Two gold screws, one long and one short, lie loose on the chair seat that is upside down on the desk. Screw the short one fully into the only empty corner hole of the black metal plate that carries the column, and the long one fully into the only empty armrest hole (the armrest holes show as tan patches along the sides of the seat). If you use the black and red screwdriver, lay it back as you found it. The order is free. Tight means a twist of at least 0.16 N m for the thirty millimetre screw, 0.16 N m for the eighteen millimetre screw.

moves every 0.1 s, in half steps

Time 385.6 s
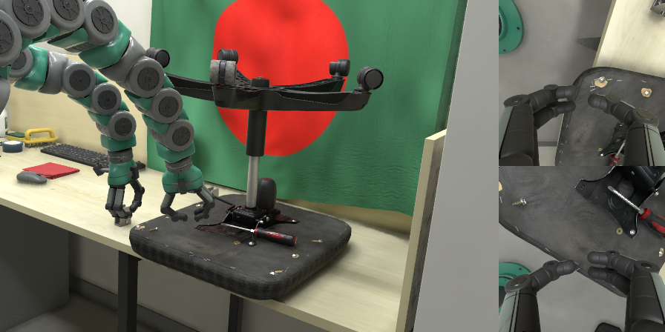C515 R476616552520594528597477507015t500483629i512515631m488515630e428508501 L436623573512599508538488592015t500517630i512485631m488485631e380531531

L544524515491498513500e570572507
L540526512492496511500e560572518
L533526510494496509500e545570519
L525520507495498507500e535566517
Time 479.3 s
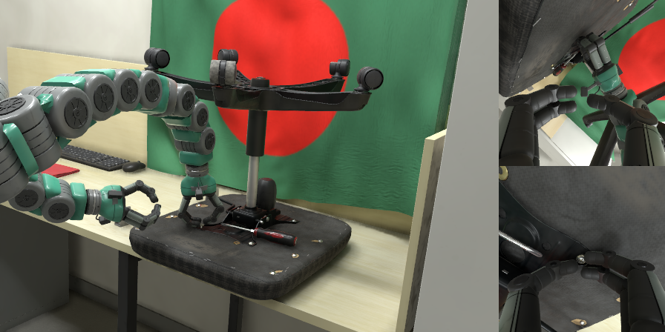C515 R479634589510599509401511494004t500487629i512511630m488506630e444539533 L454612563589513544473437573012t500515629i512486630m488486630e377547509

R508500500514626511500m500500499
R506500501512626511500t500503499
R506500499512626511500
R506500499515626509500
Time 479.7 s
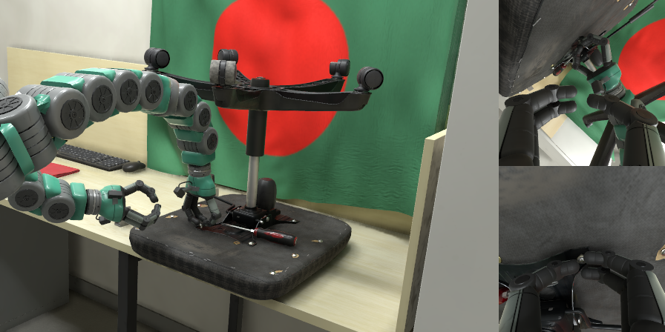C515 R480633589510599508433501574003t500488629i512510630m488506629e445539533 L454612563589513544473437573012t500515629i512486630m488486630e377547509

R505500497515626509500
R505498495515626509500
R505500495514626511500
R503500494512626511500
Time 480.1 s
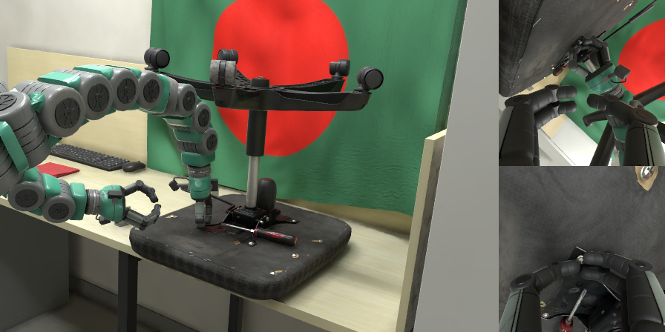C515 R481634588511599508515490598002t500489629i512510630m488506629e444538533 L454612563589513544473437573012t500515629i512486630m488486630e377547509

R503500494514626511500
R501500496515626509500
R499500496515624509500
R496500497512622511500
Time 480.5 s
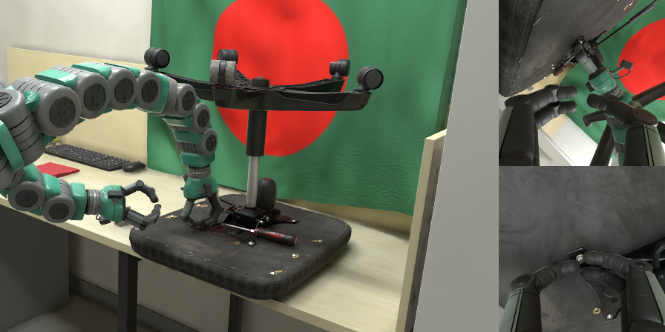C515 R481634587511599508586486550002t500489628i512510631m488506629e443537532 L454612563589513544473437573012t500515629i512486630m488486630e377547509

R496500499512622511500t500502499i500497498m500499500
R494500501512620511500
R493500503515620509500
R495500505515620509500
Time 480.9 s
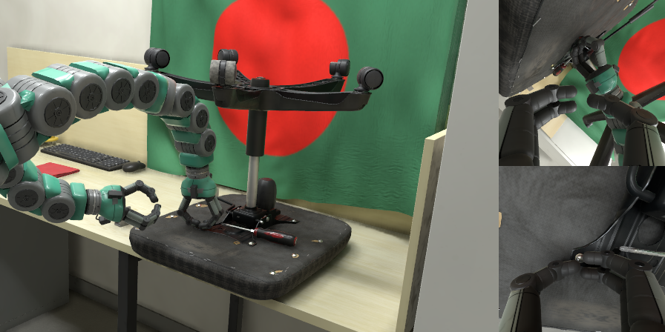C515 R480634586510599508597492477001t500489628i512509631m488505629e442537532 L454612563589513544473437573012t500515629i512486630m488486630e377547509

R495500505513620509500t500502499
R497498507513620509500
R498498508513622509500
R500498510515622509500i500497499
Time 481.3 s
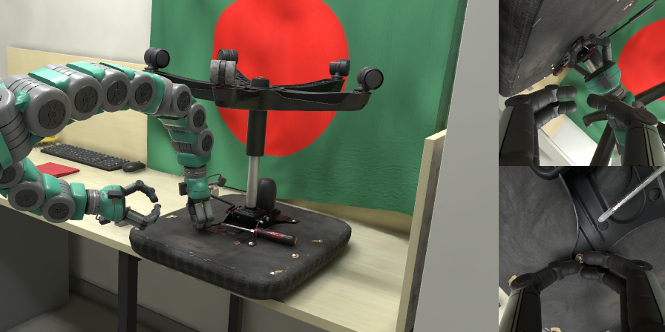C515 R478634587511599508537503407001t500490628i512509630m488505629e440538532 L454612563589513544473437573012t500515629i512486630m488486630e377547509

R502498509511590508500t500501499i500498499m500501500
R503498505506542503500t500498500i500501500m500505501
Rt500495500i500505500m500509501
Rt500494501m500509501
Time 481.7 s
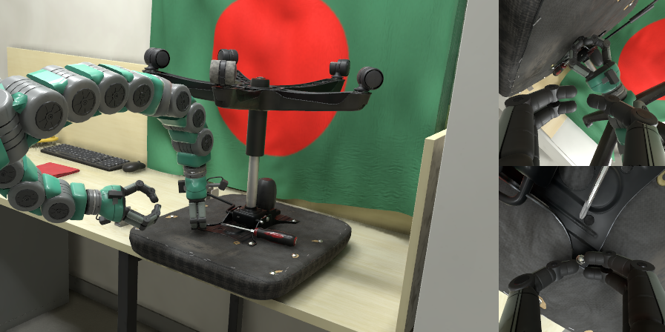C515 R478634588511599508508508401008t500486629i512512630m488511630e440539533 L454612563589513544473437573012t500515629i512486630m488486630e377547509

Ri500504501
hold
Ri500501500
R500500500
R500500500498484500500
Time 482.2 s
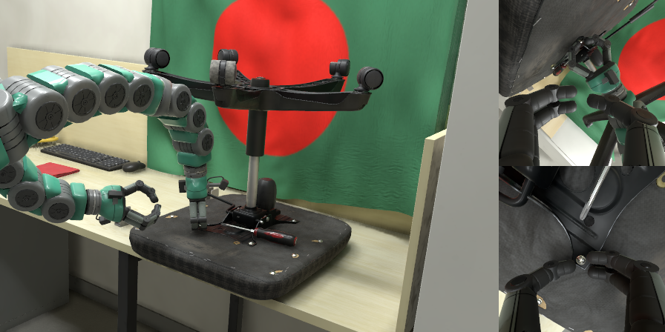C515 R478634588511599508509507401015t500483630i512515631m488515631e440539533 L454612563589513544473437573012t500515629i512486630m488486630e377547509

R501500496493440495500
R503500494489400492500t500501500
R503500494487382491500
R505500497487380491500
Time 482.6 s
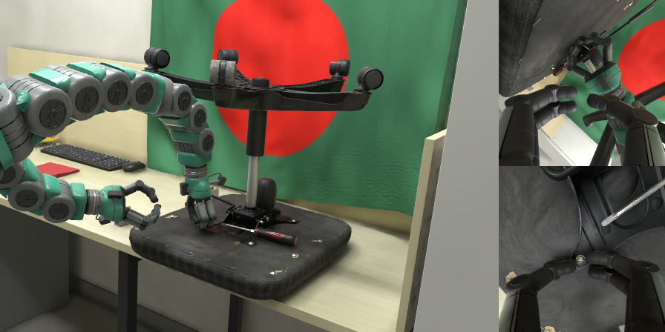C515 R479634587511599508562500422014t500484630i512515630m488515631e441538532 L454612563589513544473437573012t500515629i512486630m488486630e377547509

R506500499488380489500
R508500500488380489500
R506500499486380489500
R506498501486380489500
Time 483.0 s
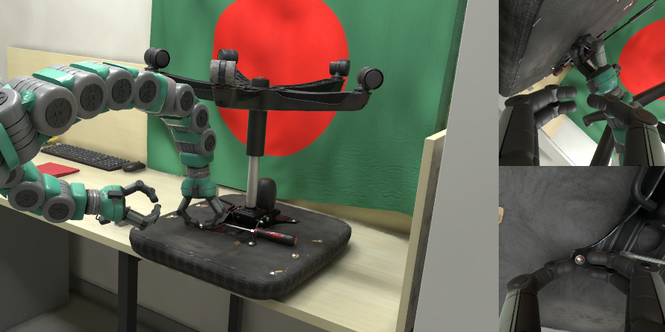C515 R480634587511599508599489496014t500484630i512515630m488515631e442537532 L454612563589513544473437573012t500515629i512486630m488486630e377547509

R506498503487380491500
R505500505487380491500
R506500503487380491500
R503498505486376489500
